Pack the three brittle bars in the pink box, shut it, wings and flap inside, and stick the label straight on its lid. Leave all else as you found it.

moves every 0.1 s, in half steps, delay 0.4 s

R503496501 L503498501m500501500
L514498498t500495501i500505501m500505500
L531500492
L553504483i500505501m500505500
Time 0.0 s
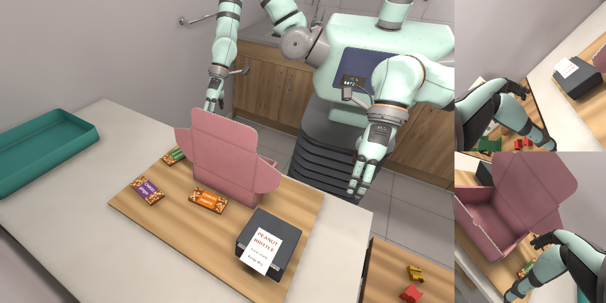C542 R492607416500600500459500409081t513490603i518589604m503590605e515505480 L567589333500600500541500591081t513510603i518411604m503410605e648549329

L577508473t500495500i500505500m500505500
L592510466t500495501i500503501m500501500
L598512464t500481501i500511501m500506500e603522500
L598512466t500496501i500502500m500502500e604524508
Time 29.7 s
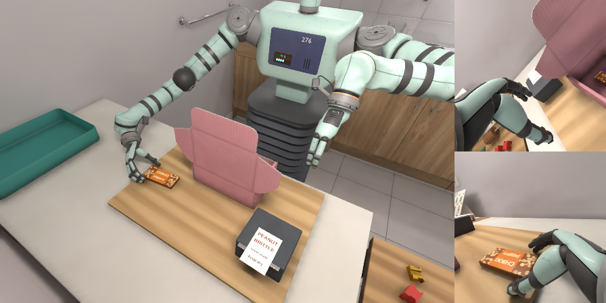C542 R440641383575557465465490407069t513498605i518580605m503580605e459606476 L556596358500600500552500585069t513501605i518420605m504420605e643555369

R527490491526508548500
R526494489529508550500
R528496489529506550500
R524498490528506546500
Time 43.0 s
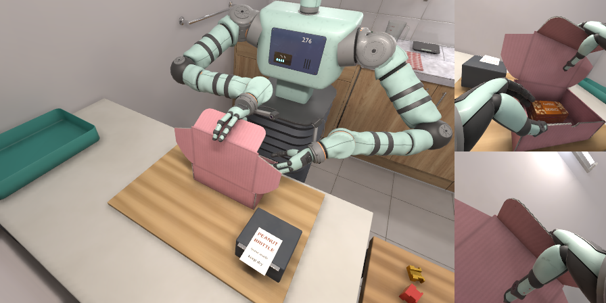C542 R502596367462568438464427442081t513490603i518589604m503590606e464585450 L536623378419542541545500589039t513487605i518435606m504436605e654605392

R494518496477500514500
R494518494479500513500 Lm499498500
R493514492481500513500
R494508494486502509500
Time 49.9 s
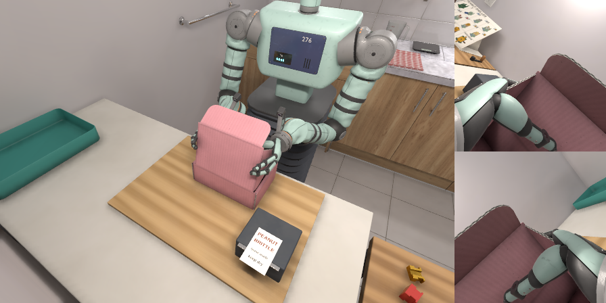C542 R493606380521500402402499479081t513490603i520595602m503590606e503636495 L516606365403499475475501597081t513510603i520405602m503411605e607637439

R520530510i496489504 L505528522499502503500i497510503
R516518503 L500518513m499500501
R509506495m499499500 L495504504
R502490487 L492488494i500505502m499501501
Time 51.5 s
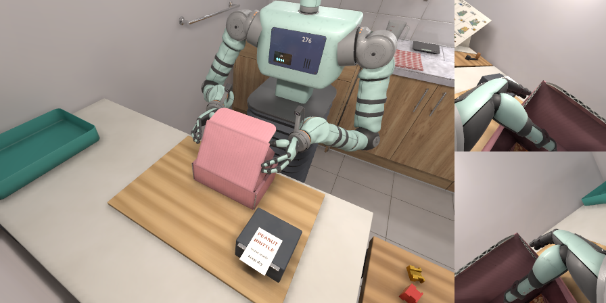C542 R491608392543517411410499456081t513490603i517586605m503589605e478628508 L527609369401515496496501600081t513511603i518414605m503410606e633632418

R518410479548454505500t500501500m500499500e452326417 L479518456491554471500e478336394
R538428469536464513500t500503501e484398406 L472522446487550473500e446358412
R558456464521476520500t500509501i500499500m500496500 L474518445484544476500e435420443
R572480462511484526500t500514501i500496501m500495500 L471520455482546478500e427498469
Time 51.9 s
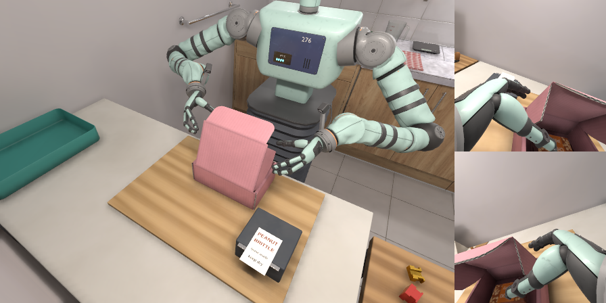C542 R486602399567543440430511429076t513494604i517581607m503585605e445590510 L537607366412539527527496596081t513511603i518411604m503410606e653604390

R582500456498490532500t500512501 L466532473479554480500
R589514452491494537500t500492499i501507498m500501500 L466546486474558483500
R590518454490496535500m500502500 L469552495471556488500
R581518457491498530500t500488498m500502500 L473548500472548492500
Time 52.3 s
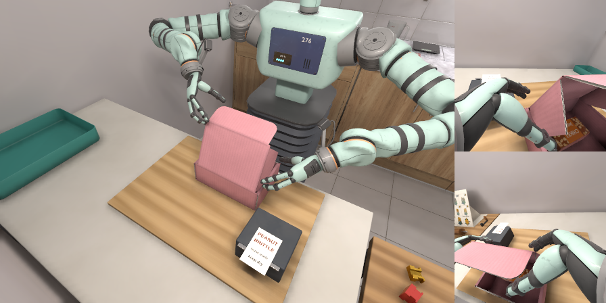C542 R494589394574562473448526419073t513498605i517582606m503584605e439565490 L532613356437558551560495580081t513511603i518411604m503410606e645577372

R562512469491498524500t500495499 L480536502479536494500
R539506483495500516500 L489522504486522496500
R518500496t500501500 L496508506491510499500
Rt500501500
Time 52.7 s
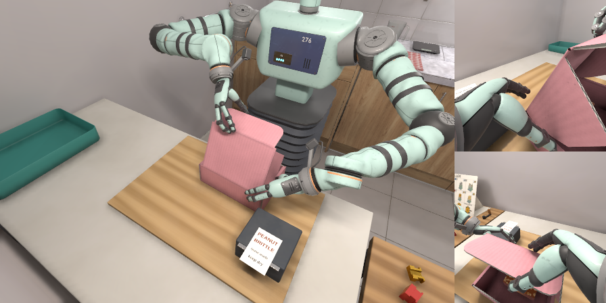C542 R512592383557578475448510415071t513499605i518581607m503583605e447565467 L526623352469575559587498549081t513511603i518411604m503410606e626585369

Ri500503498m500498500
Ri500504498
Ri500504497
Ri500503498m501498501
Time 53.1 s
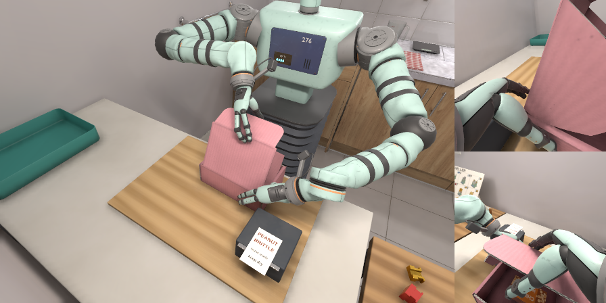C542 R521594378546584472448500415077t513494604i518583606m503585605e453565456 L523629352482582555595500531081t513511603i518411604m503410606e618588369

Ri500501499m501497501 L499496503
Ri500498501 Lt501499500
L499496504
R501498504m500497500 Lt501498501
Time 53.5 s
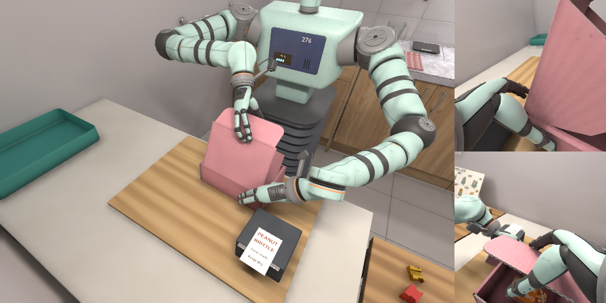C542 R521594378546584472448500415077t513495604i518585606m503585605e453565456 L523629352482582555595500531081t512511603i518411604m503410606e618588369

Ri500499500
hold
hold
R499480504t500498500i500502500m500501500 L506482500
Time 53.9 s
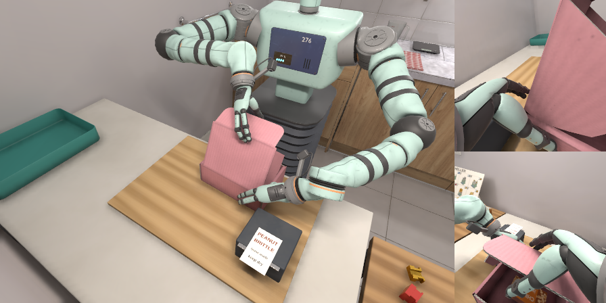C542 R521594378546584472448500415077t513495604i518585605m504584606e453565456 L523629352482582554595500531081t513511603i518411604m503410606e617588369

R497462509499500498500t500494499i500506499m500505500 L514466498502496499500
R478452522501502489500m500506500 L527456498507484502500
R455454536504504480500m500505500 L539452496514470504500t500501500
R434468549507506470500 L551452496523456505500
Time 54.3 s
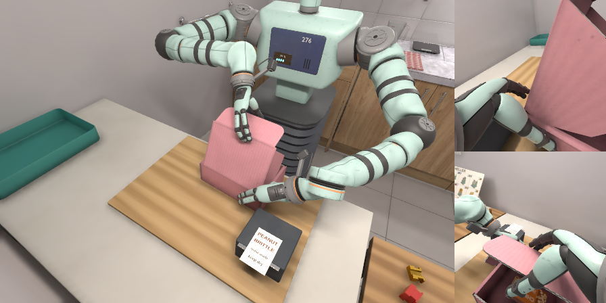C542 R521594378546584472448500415076t513495604i518583605m504583605e453565456 L523629352482582555595500531081t513511603i518411604m503410606e618588369

R420486558510508461500 L556452498525448506500
R415494561509510457500 L558458509522444510500
R416500559503512459500 L555462520520442515500e597440525
R428520551488520470500 L552464529516444518500e585434529
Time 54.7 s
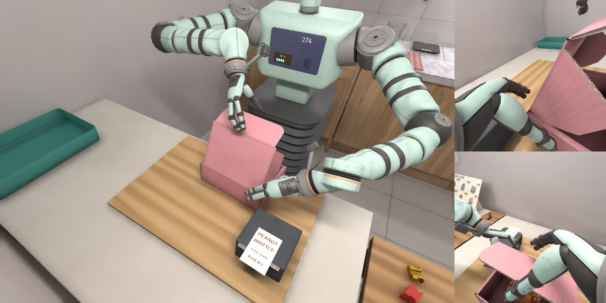C542 R516585382553580472447506416081t513490603i518589604m504588605e449561463 L529621351474579556590499543081t513510604i518411604m503410606e627583368

R444538541475528481500 L547466539512450517500e571476538
R457554535464534487500 L534474539512456523500e562546549
R466564530455540492500 L519484532512456536500e543616562
R483568518452544495500e561682564 L504494520510458545500e519660576
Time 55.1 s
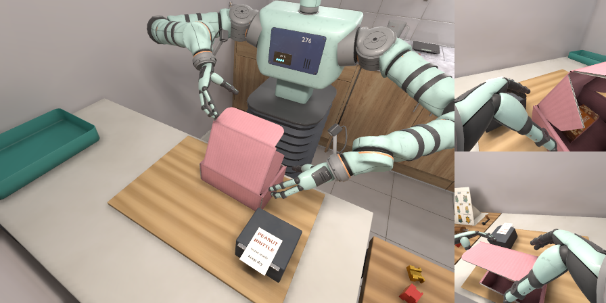C542 R498583395573562471445527421081t513490603i518589604m504589605e439563489 L540612352445566551565495576081t513511603i518411604m503410606e648573373

R498564501454546494500e605714537 L494504506507464548500e489676590
R507554489463540495500 L490508501505472542500e470652590
R515540487473532496500 L493508498504478532500e465610574
R514522491484520497500 L496506499502486518500e474564549
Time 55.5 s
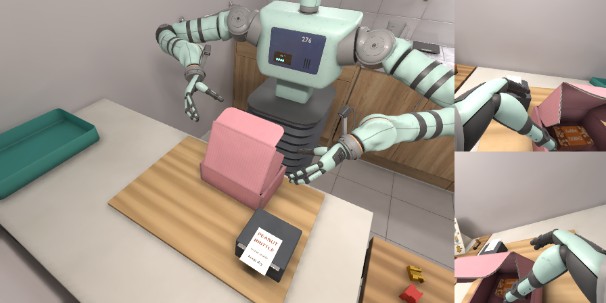C542 R487594402567542440429514431081t513490603i518589604m504589605e441579510 L547606359419549532535496594081t513511603i518411604m503410606e662580384

R507506496
R502500499 L498500501501498502500
hold
hold
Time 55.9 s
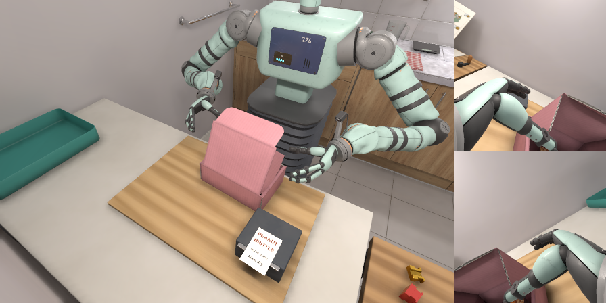C542 R487605400547520414412500452081t513490603i518589604m504589605e464617516 L545606360403521514515500599081t513511603i518411604m503410606e659611401

R508498498497504499500 L497498505499498503500
R514498491493510498500 L491498511499492509500
R523500486486516496500 L481500519501484515500
R531500479481522494500e622570475 L470500524500476519500
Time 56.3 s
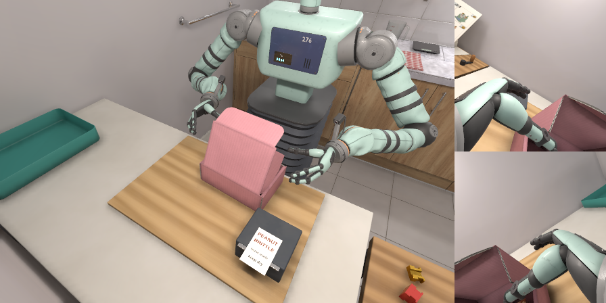C542 R488607399544517412411499455081t513490603i518589604m504589605e468620516 L544607359402517512512500599081t513511603i518411604m503410606e657614404

R533500472481524494500e639564463 L461500523498474520500
R532500464485524494500e622542454 L456500519499476517500
R529500455490520495500e591522445 L449500512499480511500
R522498451495516497500e562508444 L445498505499484504500
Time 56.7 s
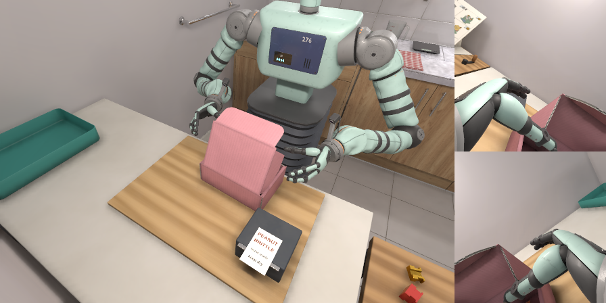C542 R490607398540513409409499459081t513490603i518589604m504589605e477627513 L542607361401513508508501600081t513511603i518411604m503410606e651623411

R517498456498510501500 L451498503500490500500
R513498468500506500500 L463498502500494500500
R513498483 L477498506
R515502493500502500500 L489500510
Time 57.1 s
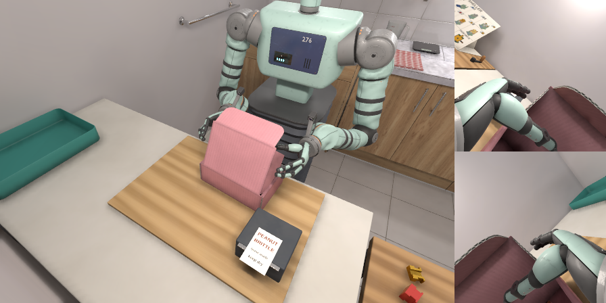C542 R497607389522500403403500478081t513490603i518589604m504589605e503637503 L532607364401499488488501599081t513511603i518411604m503410606e629636431

R518508503i500498501 L497508518
R519514513i499495502 L506514523498500501500i499504502
R521520518498498501500i498493503 L511520526i498507503
R521524518i498491503 L510524524i498509503
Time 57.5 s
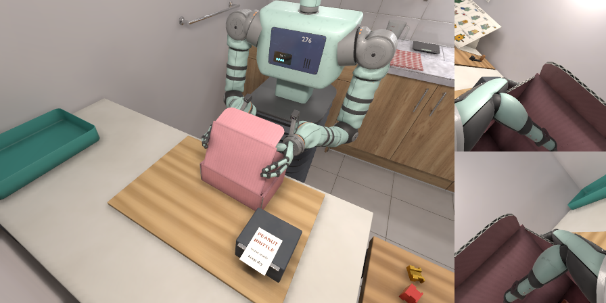C542 R499607381517499401401500483081t513490603i518591603m504589605e510637495 L523607364402499482482501598081t513511603i518409604m503410606e616637436

R518524515498498501500i498490504e506504523 L507524523501502502500i498510504
R514526512i498490504m499499500 L504524520i498509503m500501499
R511520507500498500500i499492503 L502518512
Ri499491503 L498508507i499508503m498501500
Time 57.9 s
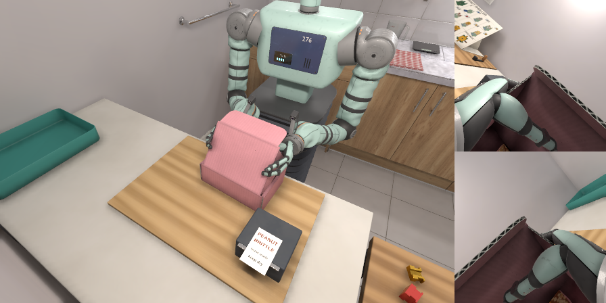C542 R502610383515499401401499485081t513489603i519595602m504590605e513637499 L525610367402499481481502598081t513511603i519405602m503410606e617638442

R506502498m498499500 L497502503m498501500
Rm497499500
Rm497499500 Lm498502501
Lm497502501
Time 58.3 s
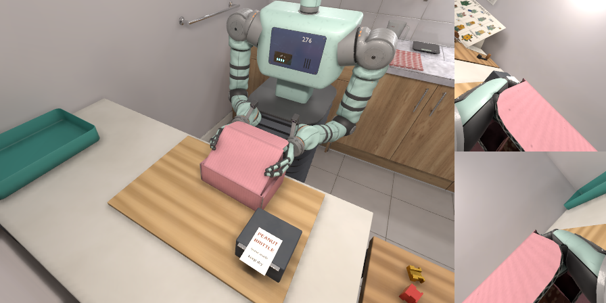C542 R505615387515497401401497485081t513489603i518591604m505590605e515638503 L527615372402498481481503598081t513511603i517410604m505410605e619638448

Rm497499500
hold
R504496494 L494496500
R501488491 L491488497
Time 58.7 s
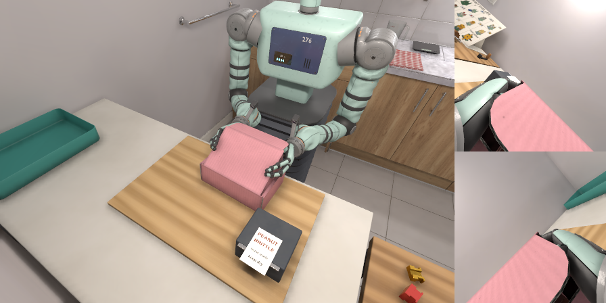C542 R505615387516497401401497484081t513489603i517589604m504590605e515638504 L528615372402498481481502598081t513511603i517411604m504410605e620638448

R498484488 L490482495i500505501
R496482487 L491482492i500503500
R487484500506492500500i500498500m501500500 L494486496500500500500i501500500m501500500
R478486518513482502500i500501500m502500500 L499492498i501497499m502499500
R467482534520472502500i500504499e382482530 Li501496499
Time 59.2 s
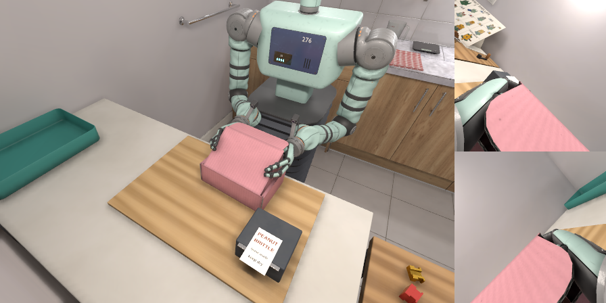C542 R505615387516497401401498484081t513489603i517588605m503590605e514638503 L527615371402498481481502598081t513511603i517413605m503410605e619638446

R456480546527460504500i501507498e330456541 Li500496499
R451480550531452505500e306420542 Li500496499
R453478549532452507500t500501500i500501499m500499500e306380542
R467462534535452505500t500505501i500496500m500494500e315340514
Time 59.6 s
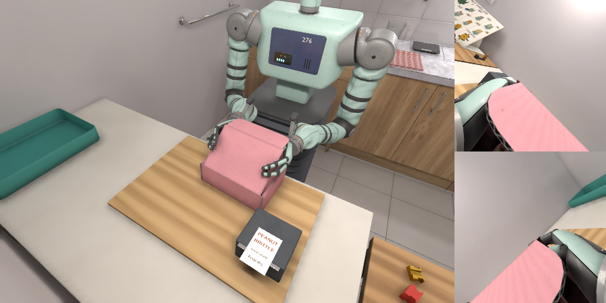C542 R503612386520501402402498479081t513489603i517582606m502589605e507638502 L525612370402498482482502598081t513511603i518416605m502411606e618638444

R488440514544450505500e335306472 Li499500500
R504422494551452509500t500508502i500497501m500498500e373288434
R517406480556452511500t500502500i500500501m500499500e420294408 Li499501500
R539416466545460517500t500501500e468354388
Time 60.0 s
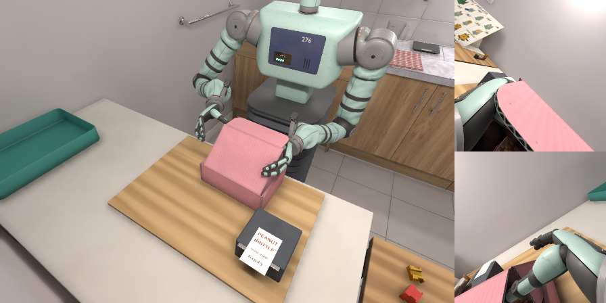C542 R493609397552524418415503447081t513489603i518587605m503589605e468621511 L525612370402498482482502598081t513511603i518410604m504411606e618638444

R569448452528472527500
R587482444511484534500
R593502442499492536500i500500499 Li500501500
R591512445493496536500 Li501500501
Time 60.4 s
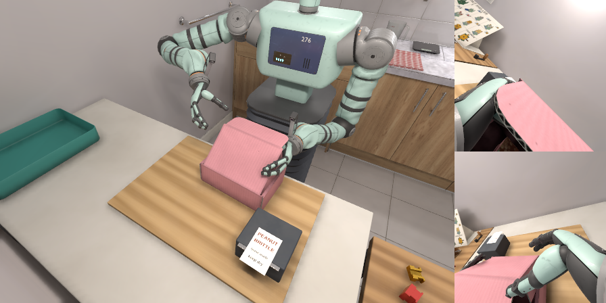C542 R493595398573551456438523425076t513496605i518584606m503585605e441579499 L525612370402498482482502598081t513511603i517410604m504411606e618638444

R590514447490498535500i500500499
R576512456491498530500
R555508467494500521500
R532502483496500512500
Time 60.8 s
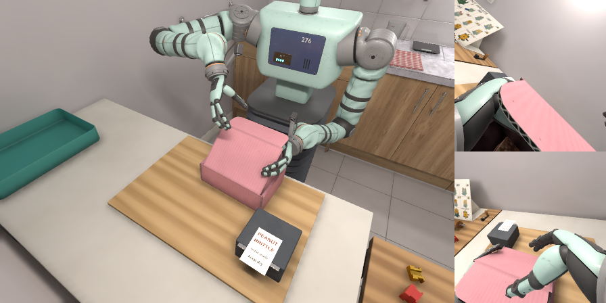C542 R510590387564572473444519419076t513495604i518584606m503584605e445569471 L525612370402498482482502598081t513511603i517411604m504411606e618638444

R513500496
hold
hold
R499498504
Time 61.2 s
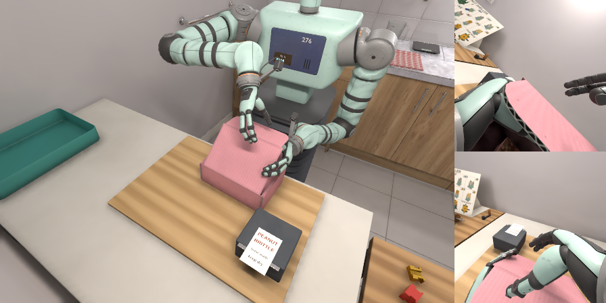C542 R525594376547583470443502418076t513495604i518583605m503584605e457567451 L525612369402498482482502598081t513511603i518411604m504411606e618638444

R502508512497502503500 Li499500500
R504520520496504506500
R506526523494506506500
R505526522494506506500 L504496501
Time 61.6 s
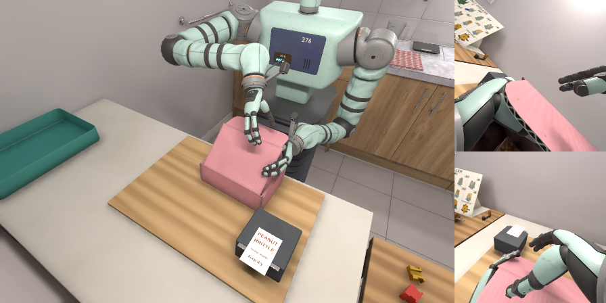C542 R527594375545584469443500418076t513495604i518583605m503584605e459568449 L525612370402498482482502598081t513511603i518411604m504411606e618638444

R504516513 L517494494501508491500
L534492487504516480500e584486403
R503498501 L553488476505526471500
L566486470505532465500
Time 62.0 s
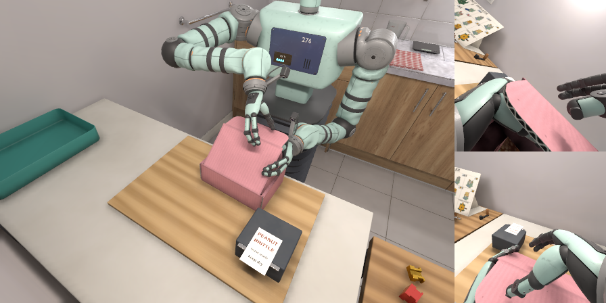C542 R527598378542584466442497419076t513495604i518584605m503584605e459571450 L525612370402498482482502598081t513511603i518410604m504411606e618638444

L570484471506534460500
L567484472505536458500
L548486474500540456500
L527490474496542455500
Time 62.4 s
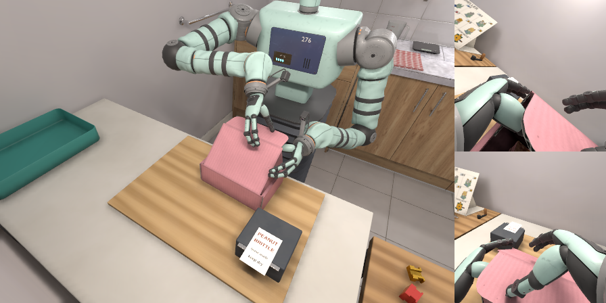C542 R527601380540584463440493420076t513495604i518584605m503584605e459572450 L532611367401512493494501600081t513511603i517411604m504411606e635634426

L506492473490546455500
L488492470483550453500
L473496469478554459500e440416433
L462502474479560467500e424474449
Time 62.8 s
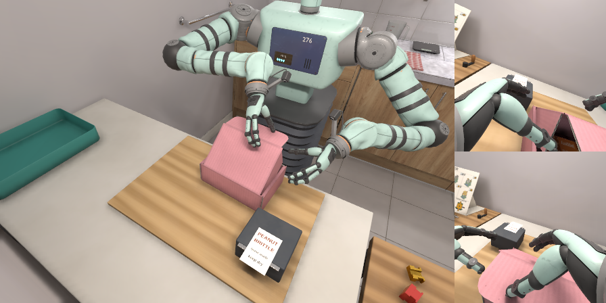C542 R528601380540584464440494420076t513495604i518584605m503584605e459572450 L546610361411542521521496598081t513511603i517411604m504411606e660604395

L454506481479566475500e410508456
L449510485479568482500
L444526489480568490500
L441540494484568497500
